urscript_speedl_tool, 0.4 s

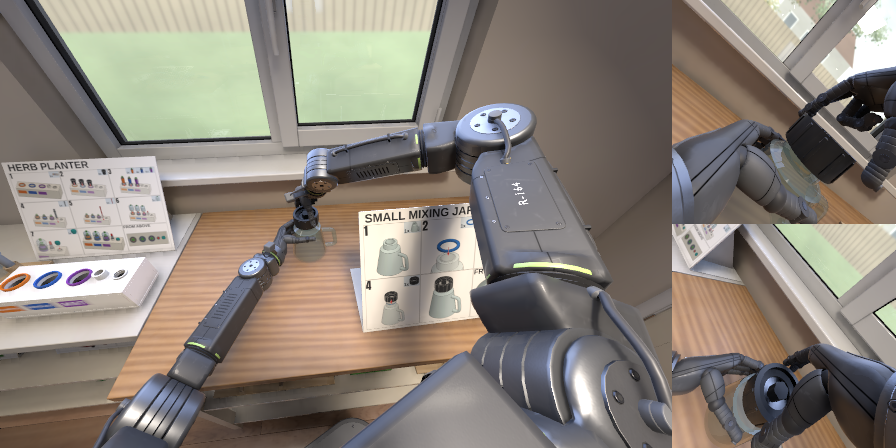R -86 414 494, 1 100 -2, -50 3 87, 81, tips 13 -10 103, 20 89 104, 5 89 105, -9 33 53, -18 33 48. L -92 479 496, 88 7 47, 47 0 -88, 80, tips 14 10 103, 19 -82 105, 4 -84 106, -10 -86 103, -23 -88 85. Base. Head -29 43. Camera 1374, 0 68 74, 100 0 0

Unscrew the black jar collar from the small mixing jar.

speedl(in_tool([-0.001, -0.001, -0.001, 0.00, 0.00, 2.05]), a=5) # right
rq_move(0) # right
set_thumb([0.000, 0.000, 0.000]) # right
set_index([0.000, 0.000, 0.000]) # right
set_middle([0.000, 0.000, 0.000]) # right
set_ring([0.000, 0.000, 0.003]) # right
set_little([-0.001, 0.000, 0.002]) # right
speedl(in_tool([0.000, 0.000, 0.000, 0.00, 0.00, 0.00]), a=5) # left
rq_move(50) # left
set_thumb([0.000, 0.000, 0.000]) # left
set_index([0.000, 0.000, 0.000]) # left
set_middle([0.000, 0.000, 0.000]) # left
set_ring([0.000, 0.000, 0.000]) # left
set_little([0.000, 0.000, 0.000]) # left
set_base([0.000, 0.000, 0.000])
set_head([0.00, 0.00])
